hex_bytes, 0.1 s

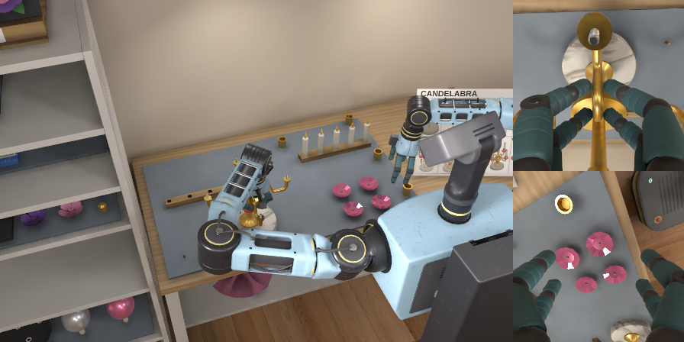R 410 1107 1197, -10 100 1, -12 0 -99, 88, tips 19 -52 131, 19 52 132, -19 51 131, -19 -52 132. L -39 1107 1068, -7 97 25, -96 0 -27, 11, tips 18 13 131, 19 -15 131, -19 -14 131, -19 14 131. Base. Camera 1285, -2 68 73, 100 3 0

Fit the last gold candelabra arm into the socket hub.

80080080080080080034B80080080080080080080080080080080080080D7E778580080080086D80089A80080076780080076E800800898800800800800
